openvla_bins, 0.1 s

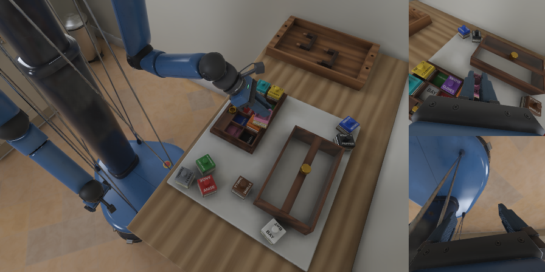R -449 267 1047, -24 35 91, -46 78 -42, 94. L 192 -83 765, 76 48 44, -24 83 -51, 17. Base. Camera 1568, -1 -52 -85

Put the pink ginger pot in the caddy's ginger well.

128 128 128 128 128 128 255 111 128 129 128 132 134 1 128 128 128
